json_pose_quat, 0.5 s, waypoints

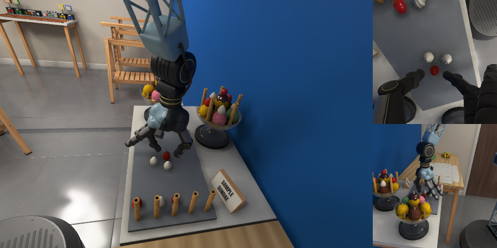R 681 -49 56, 0 0 -100, -75 66 0, 43, tips 0 -37 176, 30 121 161, 0 30 178, -30 119 162. Camera 508 -415 462, 44 68 -59, 88 -46 12
{"arm": {"position": [0.681, -0.049, 0.056], "rotation": [0.001, 0.409, -0.912, -0.002], "gripper": 0.043, "thumb": [0.000, -0.037, 0.176], "index": [0.030, 0.121, 0.161], "middle": [0.000, 0.030, 0.178], "ring": [-0.030, 0.119, 0.162]}}

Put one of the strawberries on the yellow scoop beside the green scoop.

{"arm": {"position": [0.681, -0.049, 0.034], "rotation": [0.002, 0.403, -0.915, -0.002], "gripper": 0.029, "thumb": [0.000, -0.029, 0.176], "index": [0.030, 0.125, 0.157], "middle": [0.000, 0.022, 0.178], "ring": [-0.030, 0.124, 0.156]}}
